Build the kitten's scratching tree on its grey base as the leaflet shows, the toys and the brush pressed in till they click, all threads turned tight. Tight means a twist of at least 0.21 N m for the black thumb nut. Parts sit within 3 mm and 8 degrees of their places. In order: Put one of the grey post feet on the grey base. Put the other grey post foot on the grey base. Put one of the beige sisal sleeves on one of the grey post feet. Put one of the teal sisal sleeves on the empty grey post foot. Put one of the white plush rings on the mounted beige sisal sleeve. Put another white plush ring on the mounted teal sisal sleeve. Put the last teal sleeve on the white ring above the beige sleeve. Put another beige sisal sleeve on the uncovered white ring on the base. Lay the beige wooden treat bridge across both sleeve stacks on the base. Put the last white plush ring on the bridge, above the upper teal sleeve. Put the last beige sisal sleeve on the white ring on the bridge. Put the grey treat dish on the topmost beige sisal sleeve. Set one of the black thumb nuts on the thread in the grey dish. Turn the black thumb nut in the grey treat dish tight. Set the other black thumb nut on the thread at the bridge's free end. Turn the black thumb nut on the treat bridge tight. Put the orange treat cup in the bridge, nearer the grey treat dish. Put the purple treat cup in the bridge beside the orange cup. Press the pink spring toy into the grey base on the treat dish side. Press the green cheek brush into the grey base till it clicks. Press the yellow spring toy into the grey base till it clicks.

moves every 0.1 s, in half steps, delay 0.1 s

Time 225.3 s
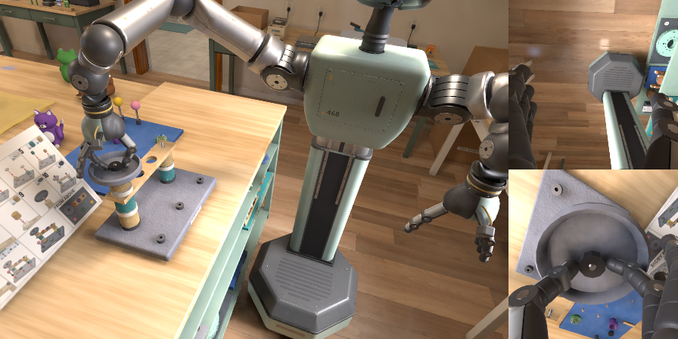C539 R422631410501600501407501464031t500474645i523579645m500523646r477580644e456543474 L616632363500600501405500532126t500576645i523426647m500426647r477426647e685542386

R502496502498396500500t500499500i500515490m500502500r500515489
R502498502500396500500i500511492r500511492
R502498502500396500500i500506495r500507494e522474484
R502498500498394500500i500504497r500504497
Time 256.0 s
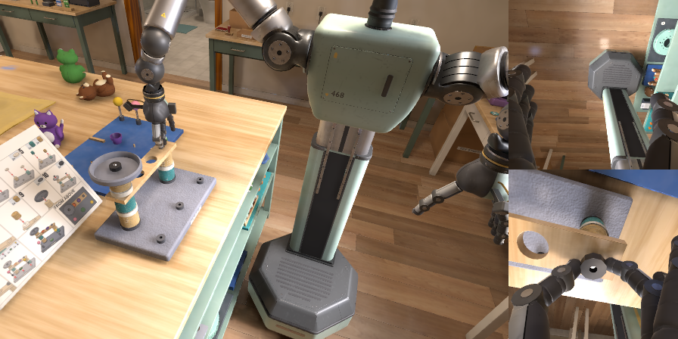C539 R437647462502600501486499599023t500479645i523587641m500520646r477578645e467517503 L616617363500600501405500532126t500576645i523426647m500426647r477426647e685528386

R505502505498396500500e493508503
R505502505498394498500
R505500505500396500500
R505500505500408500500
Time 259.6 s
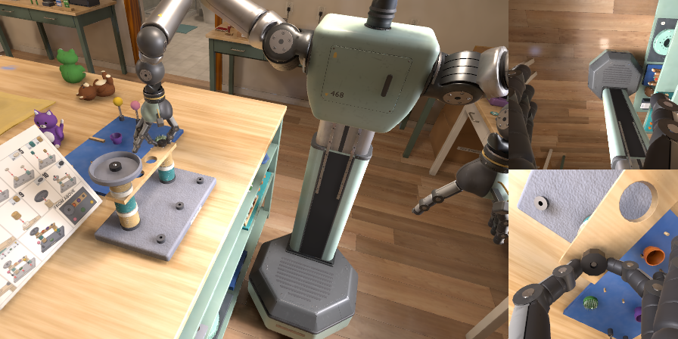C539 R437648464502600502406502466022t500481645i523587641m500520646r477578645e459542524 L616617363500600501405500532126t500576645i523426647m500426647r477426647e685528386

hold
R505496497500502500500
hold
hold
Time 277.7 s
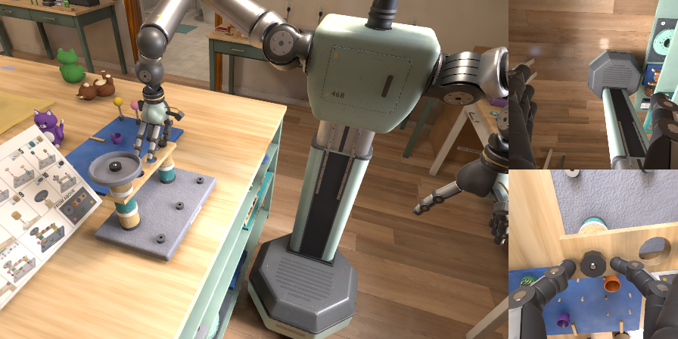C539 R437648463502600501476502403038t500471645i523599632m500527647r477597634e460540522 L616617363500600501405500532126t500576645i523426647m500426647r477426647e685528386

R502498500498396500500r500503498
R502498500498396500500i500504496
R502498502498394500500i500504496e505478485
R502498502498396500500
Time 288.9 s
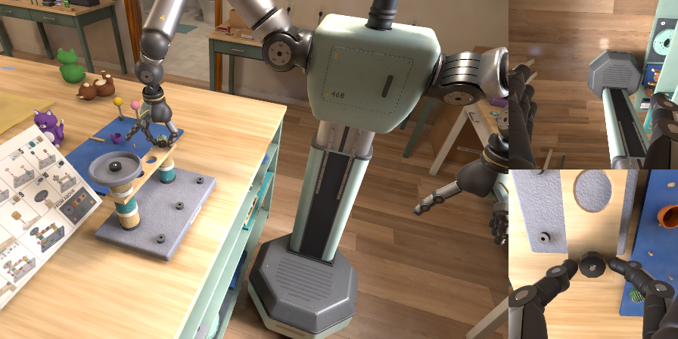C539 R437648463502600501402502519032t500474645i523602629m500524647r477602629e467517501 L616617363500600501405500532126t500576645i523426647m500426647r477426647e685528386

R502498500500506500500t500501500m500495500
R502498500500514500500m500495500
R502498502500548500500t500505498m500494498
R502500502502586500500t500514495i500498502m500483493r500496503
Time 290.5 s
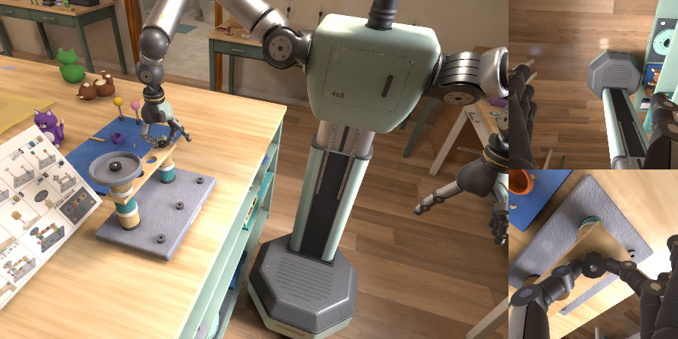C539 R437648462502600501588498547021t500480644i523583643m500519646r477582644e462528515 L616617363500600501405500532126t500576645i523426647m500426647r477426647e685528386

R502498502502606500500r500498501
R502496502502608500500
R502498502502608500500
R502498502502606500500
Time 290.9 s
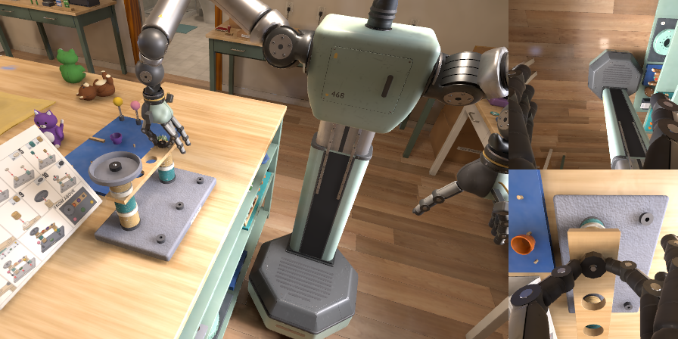C539 R437648462502600501596498471021t500480644i523579645m500519646r477580645e461533518 L616617363500600501405500532126t500576645i523426647m500426647r477426647e685528386

R502496502502608500500
R502498502502608500500
R502498502502606500500
R502496502502606500500
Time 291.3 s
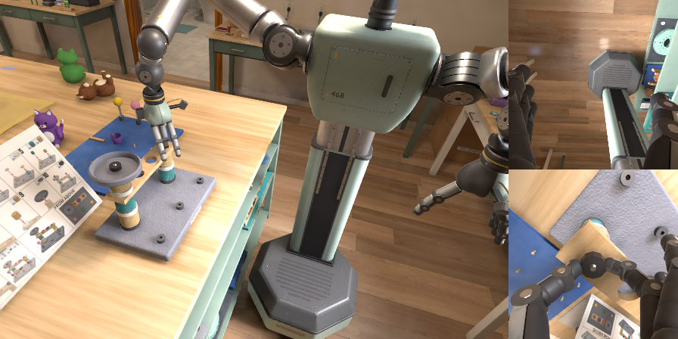C539 R437648462502600501546500411021t500480644i523579645m500519646r477580645e460536520 L616617363500600501405500532126t500576645i523426647m500426647r477426647e685528386

R502496502502608500500
R502498502502608500500
R502498502504608501500
R502496502504600501500
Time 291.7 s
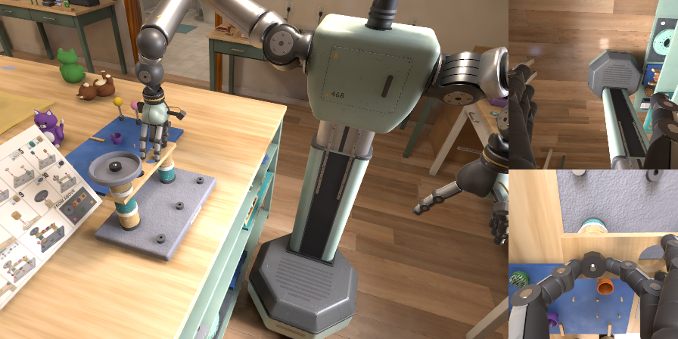C539 R437648462502600501468501405021t500480644i523579645m500519646r477580645e460540523 L616617363500600501405500532126t500576645i523426647m500426647r477426647e685528386

R504498503502562500500
R504498503500526500500
hold
hold
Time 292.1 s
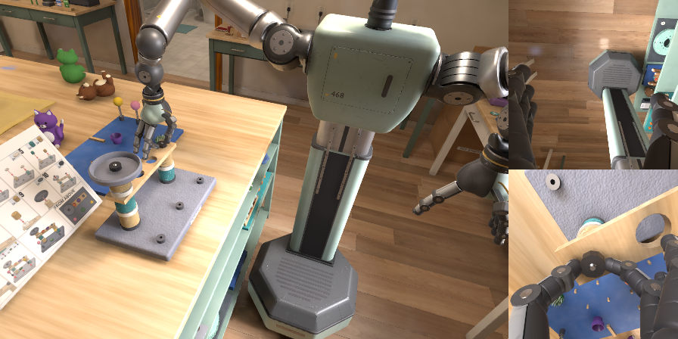C539 R437648463502600501436502423022t500479645i523579645m500519646r477580645e459542523 L616617363500600501405500532126t500576645i523426647m500426647r477426647e685528386

R504498501500524500500
R504498501502542500500
R502498502502532502500
R502498502500514502500
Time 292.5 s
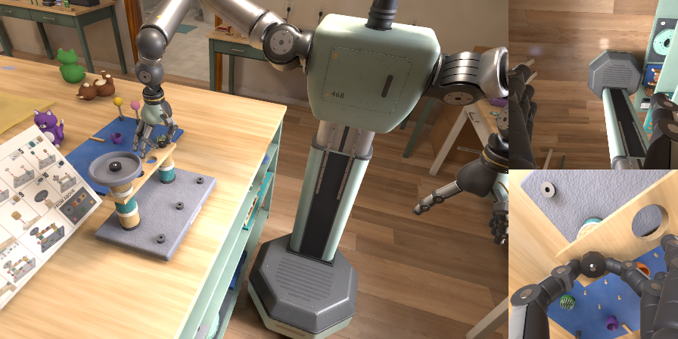C539 R437648463502600501424503435022t500479645i523579645m500519646r477580645e459542523 L616617363500600501405500532126t500576645i523426647m500426647r477426647e685528386

hold
hold
R502498502500524500500
R502498502502544500500
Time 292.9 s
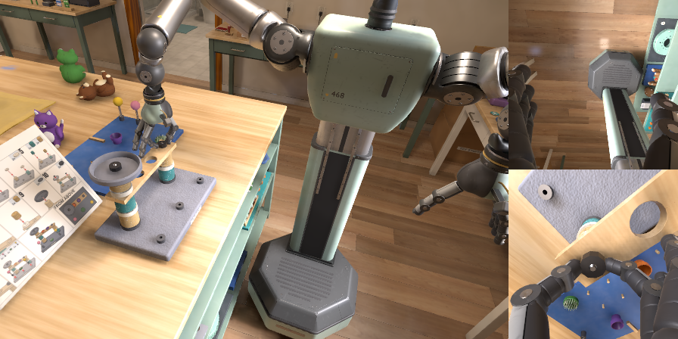C539 R437648463502600501421502439022t500479645i523579645m500519646r477580645e459542524 L616617363500600501405500532126t500576645i523426647m500426647r477426647e685528386

R502498502502534500500
hold
hold
R505496495
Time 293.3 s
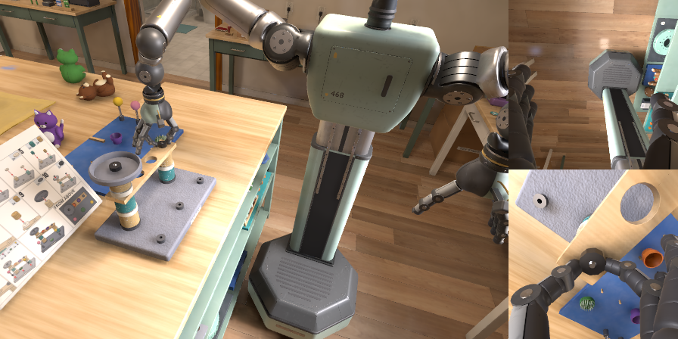C539 R437648463502600502411502455021t500479645i523579645m500518646r477580645e459543524 L616617363500600501405500532126t500576645i523426647m500426647r477426647e684528386

hold
R505498495498500500500t500515494m500477490r500499500
Rt500505498m500492497
R505496495t500499500m500500501r500501500
Rm500501500r500501500
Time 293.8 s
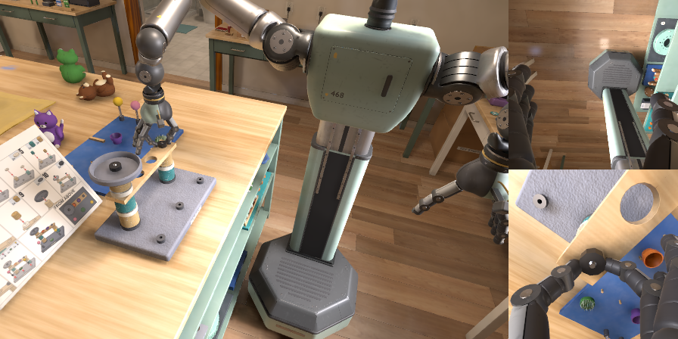C539 R437648463502600502411502455022t500479645i523579645m500518646r477578645e459543524 L616617363500600501405500532126t500576645i523426647m500426647r477426647e685528386

hold
Rt500500499m500500499
Rt500498499m500502499
Rt500494500i500508496m500507500r500507496
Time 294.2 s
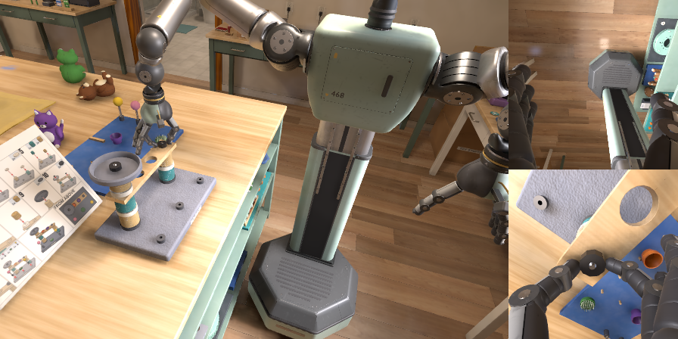C539 R437648463502600502411502455027t500476645i523579645m500521646r477580645e459543524 L616617363500600501405500532126t500576645i523426647m500426647r477426647e685528386

Rt500489500i500514492m500512500r500513493
Rt500487500i500514492m500513501r500517489
Rt500490500i500512492r500515489
Rt500495500i500509493r500509493
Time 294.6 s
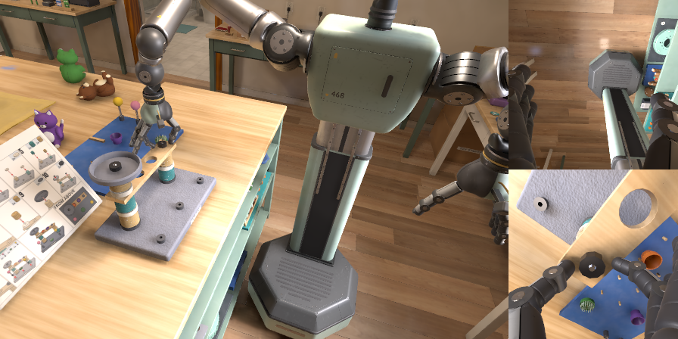C539 R437648462502600501411502455045t500468645i523590639m500530646r477591639e459543524 L616617363500600501405500532126t500576645i523426647m500426647r477426647e685528386

Rr500507494
Ri500504496
Ri500504497
hold
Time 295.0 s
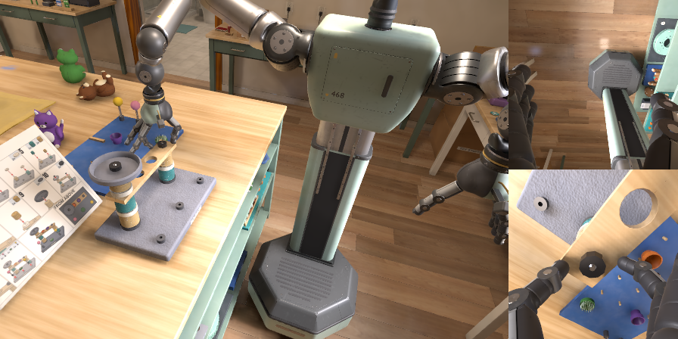C539 R437648462502600501411502455054t500463645i523595635m500535647r477601630e459543524 L616617363500600501405500532126t500576645i523426647m500426647r477426647e685528386

hold
Ri500504496
R502494502i500504496
R504476503
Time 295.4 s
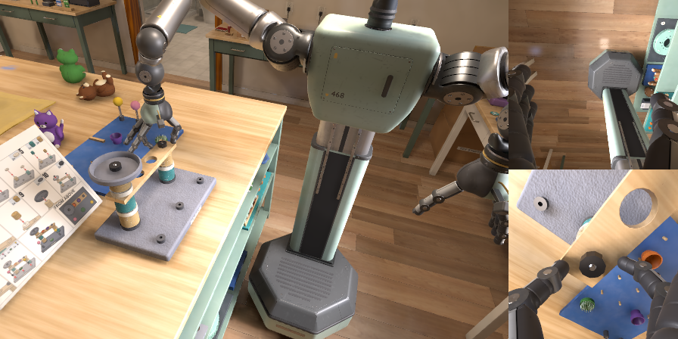C539 R437648462502600501411502455054t500463645i523599633m500535647r477602629e459543524 L616617363500600501405500532126t500576645i523426647m500426647r477426647e685528386

R500458502500498500500
R485452503502486502500
R469460504505474503500
R458484504507468504500e492482470
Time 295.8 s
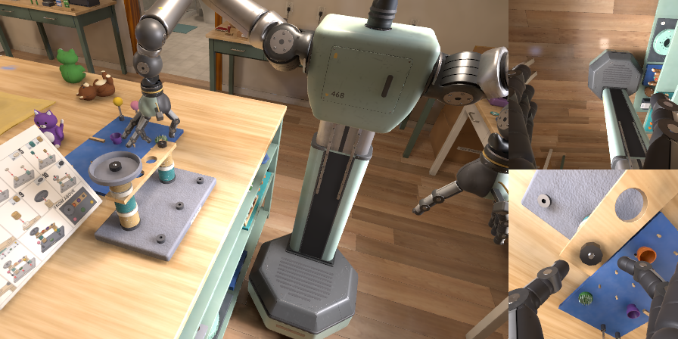C539 R436641463501600502413502451054t500463645i523598633m500535647r477602629e461540525 L616617363500600501405500532126t500576645i523426647m500426647r477426647e685528386

R454506505507466506500e490478461
R454516505507464508500e489488467
R460518504507466508500e487502475
R466520505506464509500
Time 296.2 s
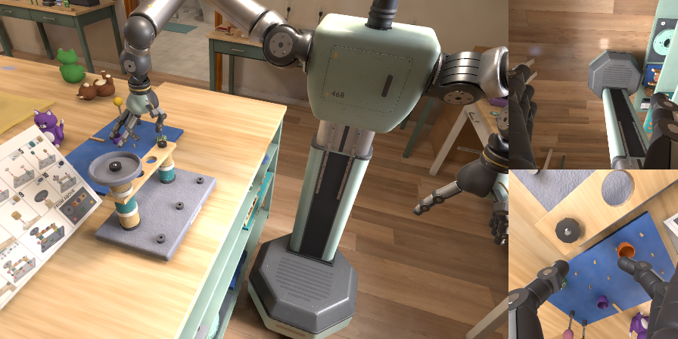C539 R426641463497600507428502431054t500463645i523598633m500535647r477602629e459537518 L616617362500600501405500532126t500576645i523426647m500426647r477426647e684528386

R468520506504466509500
R470522506504466509500
R472522504502464509500
R471522504502464509500
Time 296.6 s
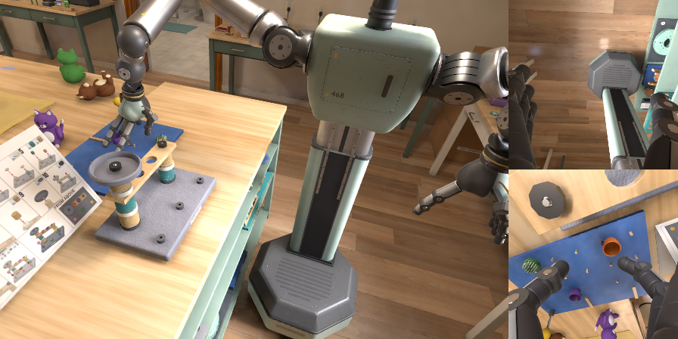C539 R418646464489599509448502415054t500463645i523598633m500535647r477602629e457538515 L616617363500600501405500532126t500576645i523426647m500426647r477426647e685528386

R472522504502464509500
R474524505502464511500
R474526505502464511500
R474526505502466511500
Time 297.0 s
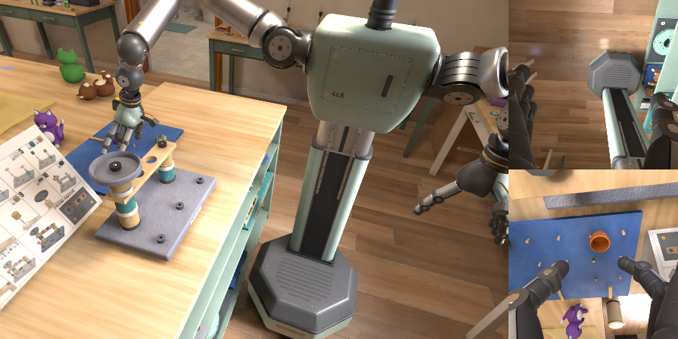C539 R411651465481598507473501404054t500463645i523598633m500535647r477602629e456539514 L616617363500600501405500532126t500576645i523426647m500426647r477426647e685528386

R472528504500466510500
R472530504498464510500
R474534505498464510500
R476540505498466510500
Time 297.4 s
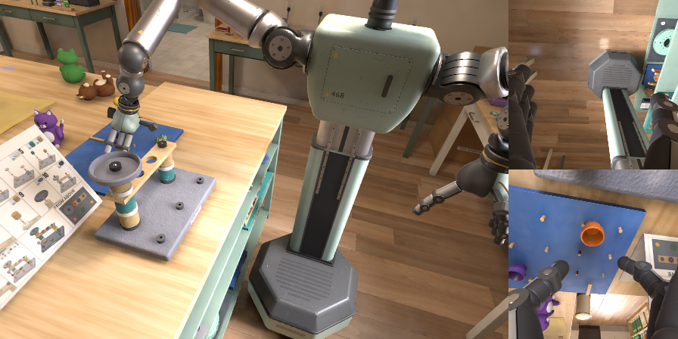C539 R404658466473596501500501400054t500463645i523598633m500535647r477602629e455541514 L616617363500600501405500532126t500576645i523426647m500426647r477426647e685528386

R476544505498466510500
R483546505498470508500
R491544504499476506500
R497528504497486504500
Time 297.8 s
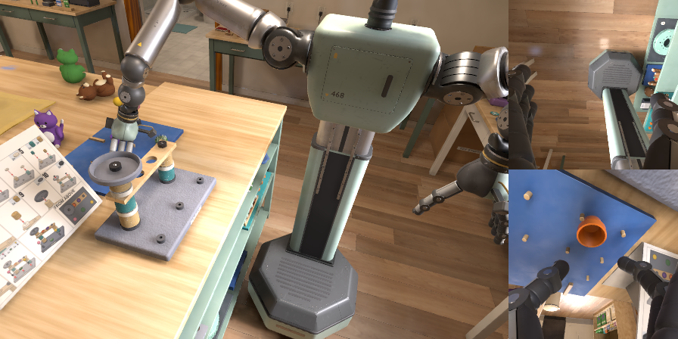C539 R399668466468595493524501403054t500463645i523598633m500535647r477602629e453545514 L616617363500600501405500532126t500576645i523426647m500426647r477426647e685528386

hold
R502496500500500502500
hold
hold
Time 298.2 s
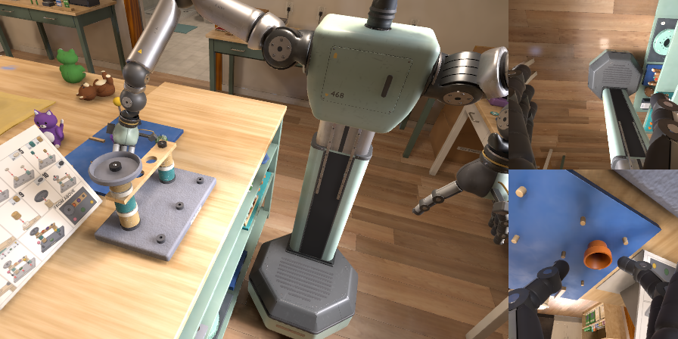C539 R398672467467594490530500405054t500463645i523598633m500535647r477602629e452547514 L616617363500600501405500532126t500576645i523426647m500426647r477426647e685528386

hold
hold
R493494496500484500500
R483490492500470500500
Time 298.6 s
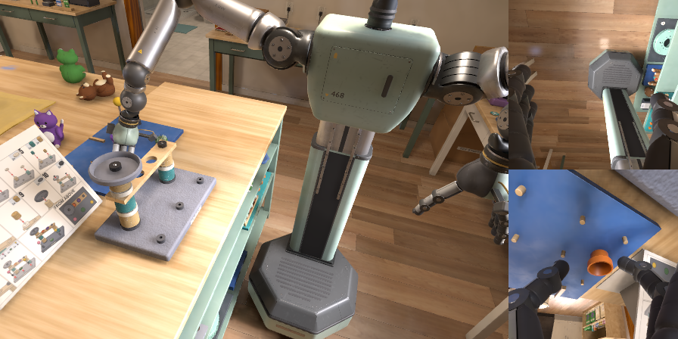C539 R398672466467594490530500405054t500463645i523598633m500535647r477602629e452547514 L616617363500600501405500532126t500576645i523426647m500426647r477426647e685528386

R481490492500464500500
R483494492500462500500
R483496494500462500500
R485496495500462500500
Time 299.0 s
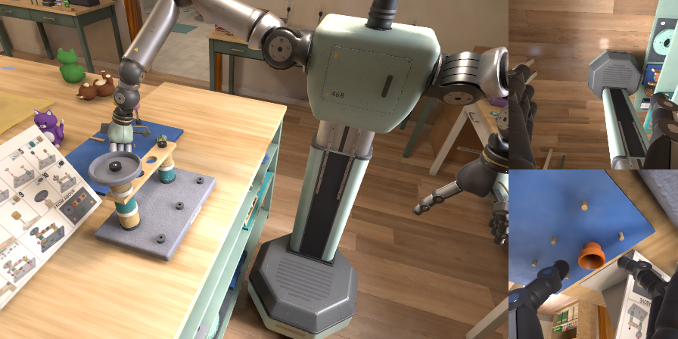C539 R394670464471594482553501415054t500463645i523598633m500535647r477602629e452547513 L616617363500600501405500532126t500576645i523426647m500426647r477426647e685528386

R485496495500462502500
R485496493498462502500
R483496492498462500500
R483498492500464500500
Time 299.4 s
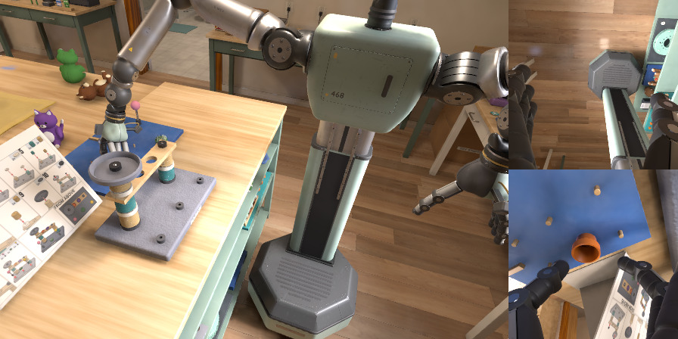C539 R390670462477594474575500434054t500463645i523598633m500535647r477602629e451548512 L616617363500600501405500532126t500576645i523426647m500426647r477426647e685528386

R481504492500464500500
R485510493500468500500
R491506496500482502500
R500500500500494502500
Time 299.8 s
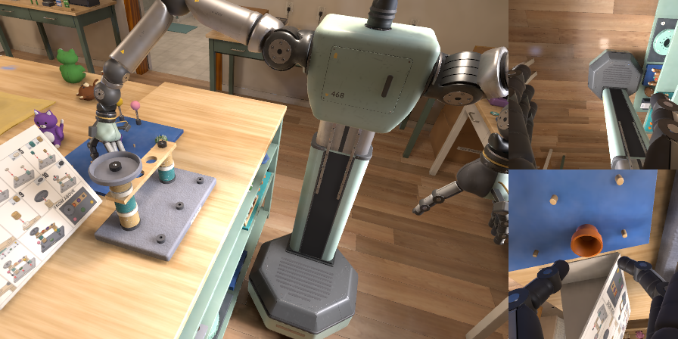C539 R386671460485594469590500456054t500463645i523598633m500535647r477602629e449552510 L616617363500600501405500532126t500576645i523426647m500426647r477426647e685528386

R502494502
hold
hold
hold
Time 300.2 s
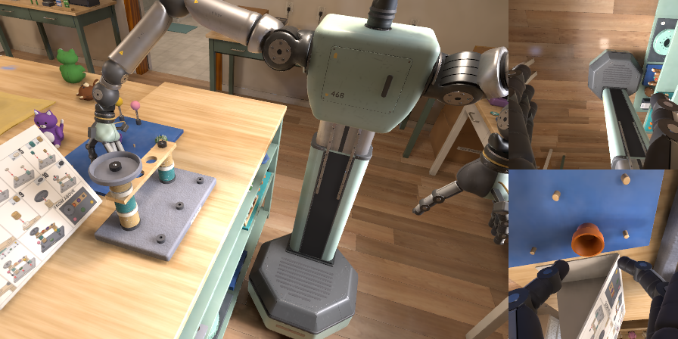C539 R386672460485594469591500459054t500463645i523598633m500535647r477602629e449553510 L616617363500600501405500532126t500576645i523426647m500426647r477426647e685528386

R496514499
R492530498
R494538501
R498534502
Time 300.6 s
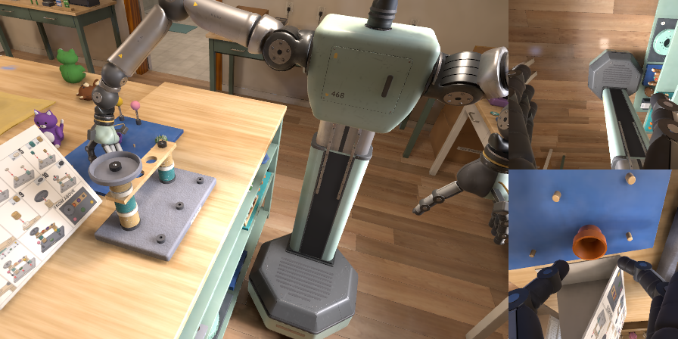C539 R385675460485594469591500459054t500463645i523598633m500535647r477602629e448556509 L616617363500600501405500532126t500576645i523426647m500426647r477426647e685528386

R502526502
R504518501500500500500
hold
hold
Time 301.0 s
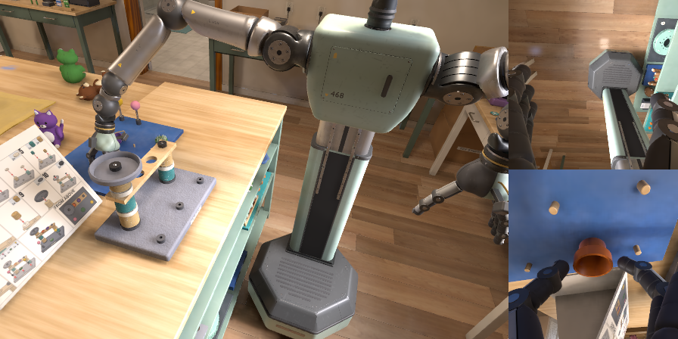C539 R384682460486594469591500459054t500463645i523598633m500535647r477602629e447562509 L616617363500600501405500532126t500576645i523426647m500426647r477426647e685528386

hold
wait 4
Rt500503500m500496500
Rt500505500m500495500
Rm500495500
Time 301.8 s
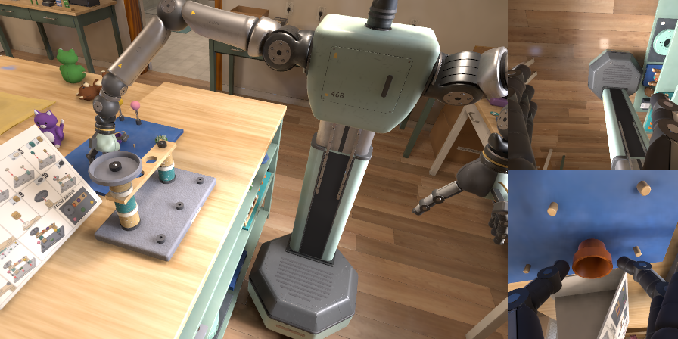C539 R384682460486594469591500459052t500464645i523598633m500534647r477602629e447562509 L616617363500600501405500532126t500576645i523426647m500426647r477426647e685528386

Rt500505500m500495500
Rt500505500m500495500
Rt500505500m500495500
Rt500505500m500495500
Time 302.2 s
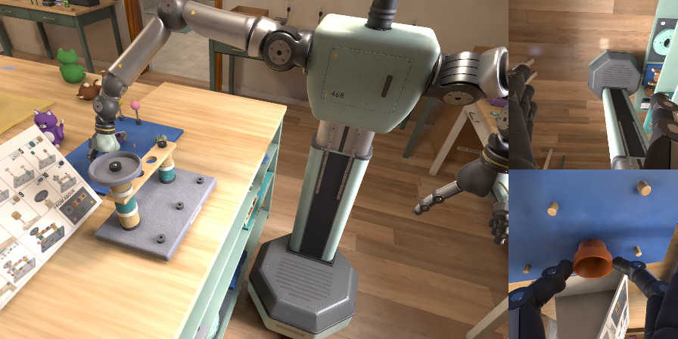C539 R384682460486594469591500459042t500469645i523598633m500529647r477602629e447562509 L616617363500600501405500532126t500576645i523426647m500426647r477426647e685528386

Rt500502500m500495499
Rt500505499i500502499m500490497r500496504
Rt500508498i500498502m500485496r500494505
R502488500i500495504m500486496r500494505
R502472500t500510497i500493505m500486496r500494505
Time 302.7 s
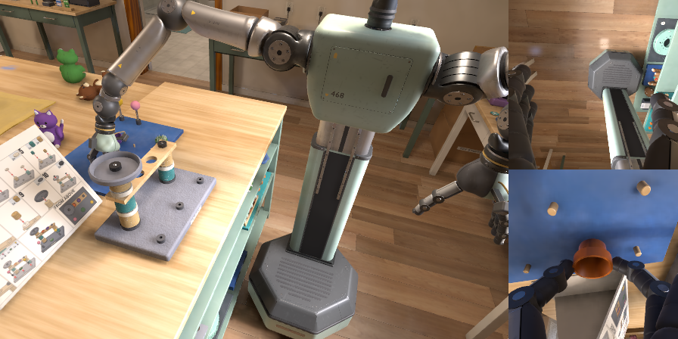C539 R384682460486594469591500459039t500470645i523599633m500527647r477600632e447562509 L616617363500600501405500532126t500576645i523426647m500426647r477426647e685528386

R502456500i500493505r500494505
R502444498i500495504r500493505
R504432491t500509498i500494504
R508414479
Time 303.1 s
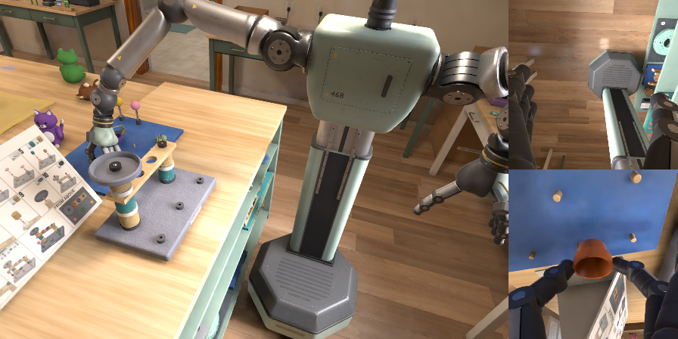C539 R384674460485594469591500459038t500471645i523591639m500527647r477592638e448556509 L616617363500600501405500532126t500576645i523426647m500426647r477426647e685528386

R519404469i500497502r500496503e519434496
R536406465i500498501r500495503
R552418468
R564422468500498500500r500499500
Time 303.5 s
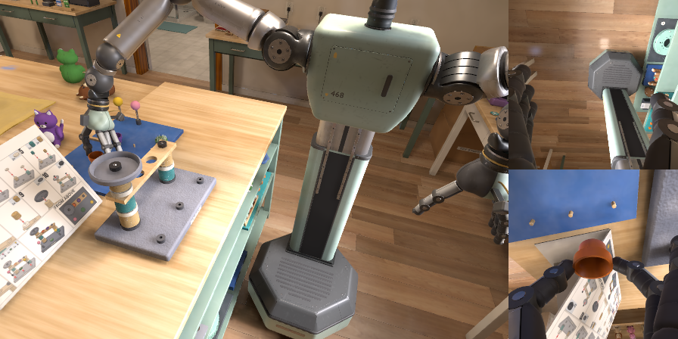C539 R388655454485594469591501458039t500471645i523587641m500527647r477587641e453542509 L616617363500600501405500532126t500576645i523426647m500426647r477426647e685528386

R575430473i500498501r500499500
R583440475i500498501r500498501
R589450476i500498501r500496502
R593460475
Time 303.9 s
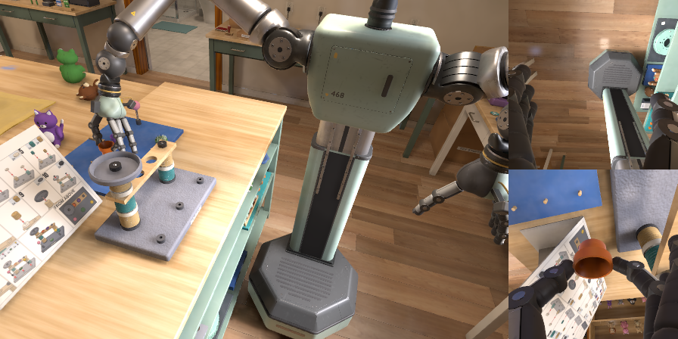C539 R403641447485594469591501459039t500471645i523584642m500527647r477584642e461529513 L616617363500600501405500532126t500576645i523426647m500426647r477426647e685528386

R595478475500498498500i500498501r500497501e527470506
R594496471e516480499
R578514471i500498501r500498501e499498494
R549528473i500498501r500497501e482514488
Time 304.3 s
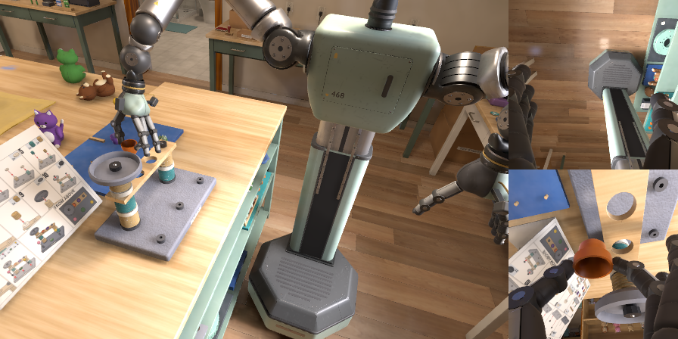C539 R423636441486594469591501459039t500471645i523583643m500527647r477580644e467522515 L616617363500600501405500532126t500576645i523426647m500426647r477426647e685528386

R522528482
R506514493
hold
hold
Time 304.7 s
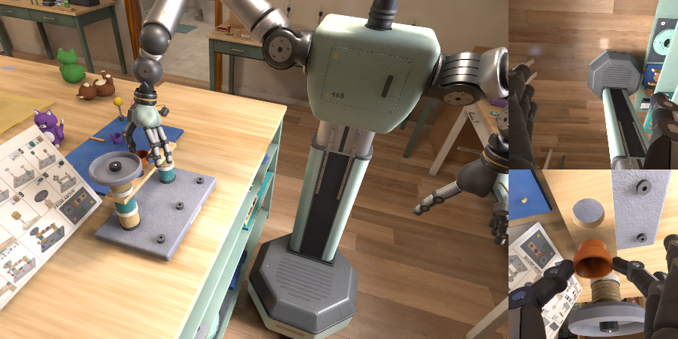C539 R429641436486594469591500460039t500471645i523581644m500527647r477577645e464525513 L616617363500600501405500532126t500576645i523426647m500426647r477426647e685528386

hold
R500498482
R498502463500500502500
R496508460
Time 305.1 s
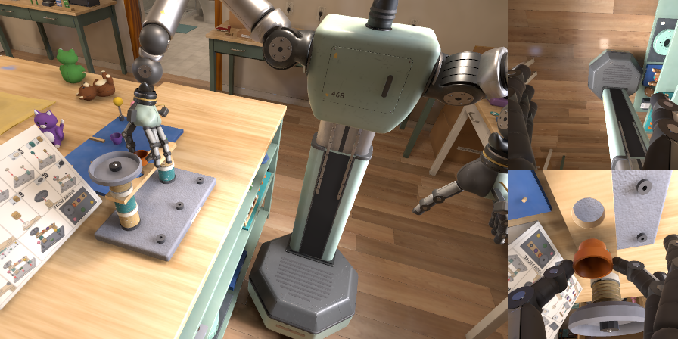C539 R429641435486594469592500460039t500471645i523581644m500527647r477577645e463525512 L617617363500600501405500532126t500576645i523426647m500426647r477426647e685528386

R496512471
R499512485
R502510498
R504510503
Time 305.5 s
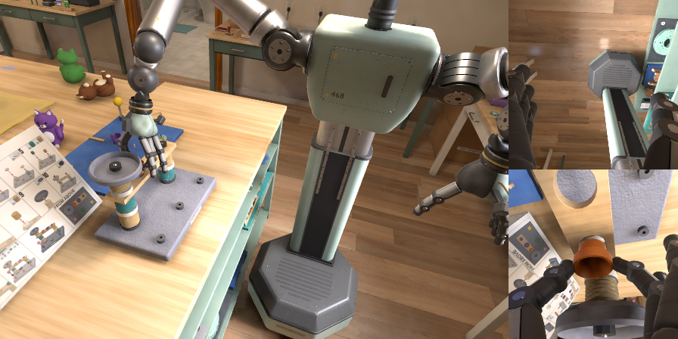C539 R428644428486594469592501460039t500471645i523581644m500527647r477577645e459529508 L616617362500600501405500532126t500576645i523426647m500426647r477426647e685528386

R504514503
R502518500
R502518500
R502512502
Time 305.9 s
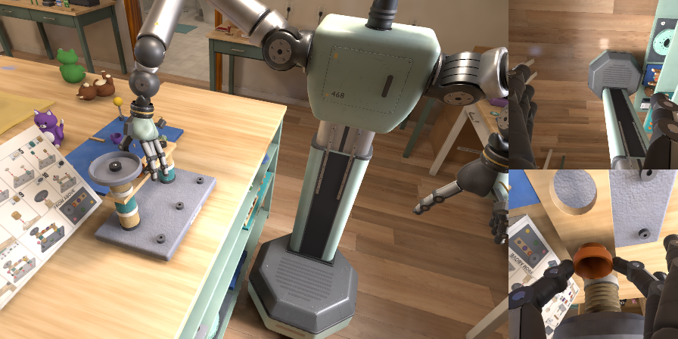C539 R428647428486594469592501460039t500471645i523581644m500527647r477577645e457532507 L616617363500600501405500532126t500576645i523426647m500426647r477426647e685528386

hold
hold
hold
Rt500507499i500499500m500489498
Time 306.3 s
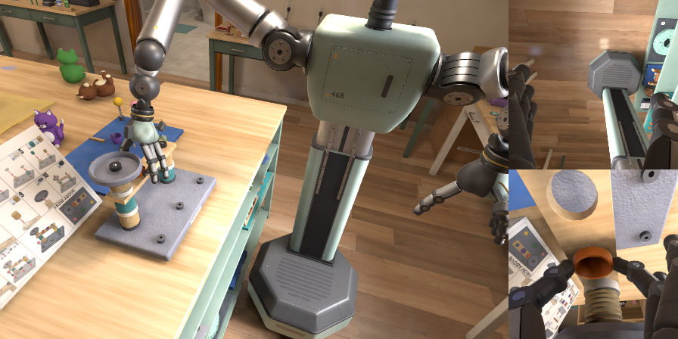C539 R428649428486594469592501460039t500471645i523581644m500527646r477577645e457533507 L616617363500600501405500532126t500576645i523426647m500426647r477426647e685528386

Rt500502499m500496499
Rt500499500i500501500m500501500
R502498500i500501500
Rm500501500
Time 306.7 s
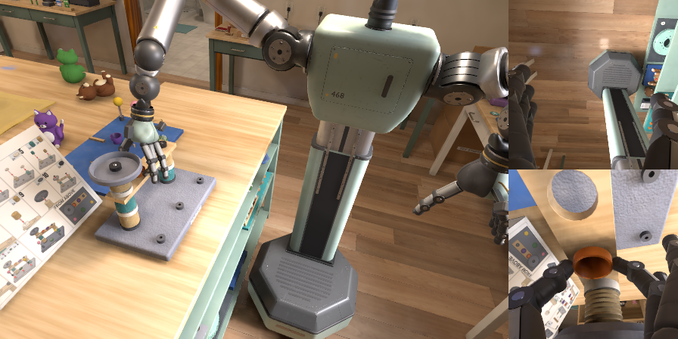C539 R428649428486594469592501460040t500469645i523580644m500527646r477577645e457533507 L616617363500600501405500532126t500576645i523426647m500426647r477426647e685528386

Rt500499500m500501500
Rt500497500m500503500
Rt500493500i500507496m500508500r500508496
Ri500511493r500514493
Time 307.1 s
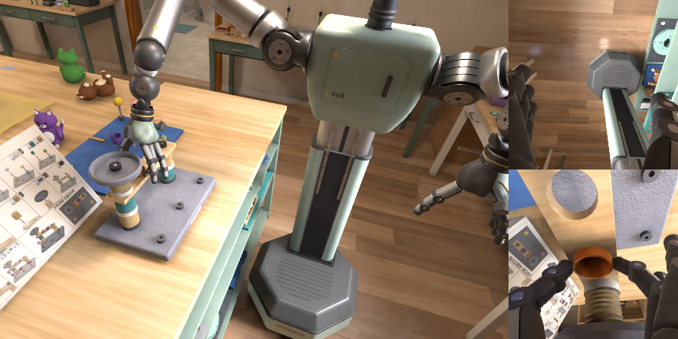C539 R428649428486594469592501460043t500468645i523581644m500529647r477577645e457533507 L616617363500600501405500532126t500576645i523426647m500426647r477426647e685528386

Rt500496500i500512492m500505500r500514492
Ri500511492r500513491
Ri500511491r500512491
Ri500509493r500511492
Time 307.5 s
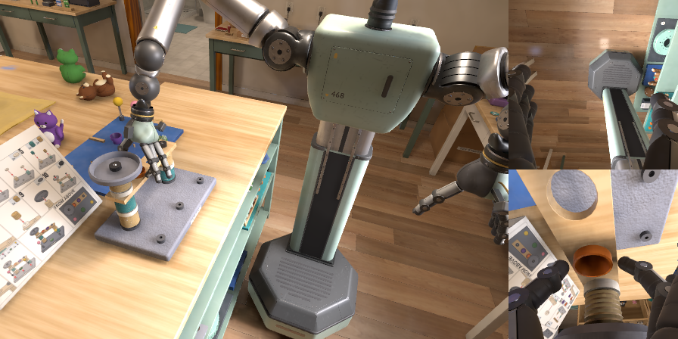C539 R428649428486594469592501460055t500463645i523593637m500536646r477591638e457533507 L616617363500600501405500532126t500576645i523426647m500426647r477426647e685528386

hold
hold
R504496503i500501499r500501499
hold
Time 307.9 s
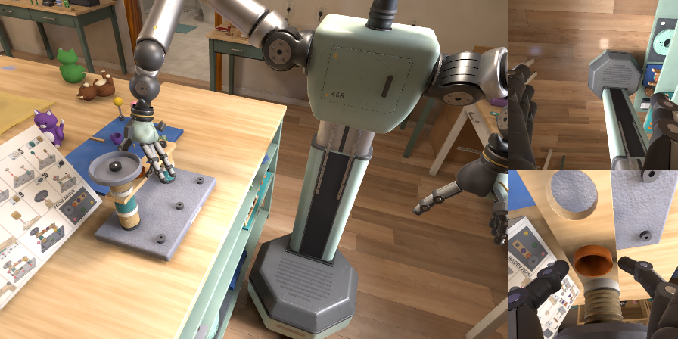C539 R428649428486594469592501460055t500463645i523602630m500536646r477602629e457533507 L616617363500600501405500532126t500576645i523426647m500426647r477426647e685528386

hold
R502496502
R503486507
R505472513
R506458532
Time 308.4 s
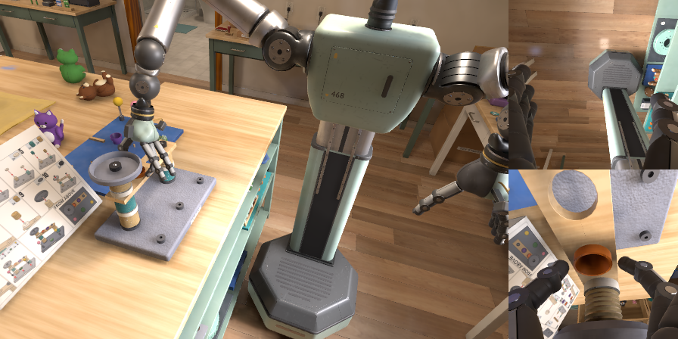C539 R428648429486594469592501460055t500463645i523602629m500536646r477603629e457532508 L616617363500600501405500532126t500576645i523426647m500426647r477426647e685528386

R500452551
R479458569500502500500e544460534
R459470579500504500500e539470531
R444484582500508500500e525486528
